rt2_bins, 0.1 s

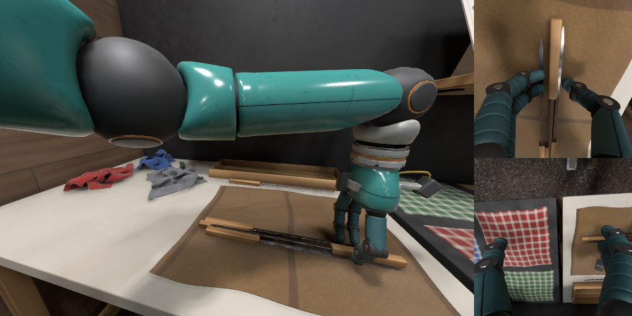R 354 -301 204, 0 0 -100, 1 100 0, 126, tips 0 -75 146, 12 74 147, -12 74 147. L 456 -123 28, 1 0 -100, -100 1 -1, 24, tips 0 21 146, 12 -20 147, -12 -20 147. Base. Head 13 17. Camera 199 21 248, 93 22 -29, 23 -97 0

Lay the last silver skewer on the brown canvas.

0 128 128 128 128 128 128 0 128 128 128 128 128 128 128 128 128 128 129 133 128 128 128 206 128 128 128 128 128 128 128 128 128 128 128 128 128 128
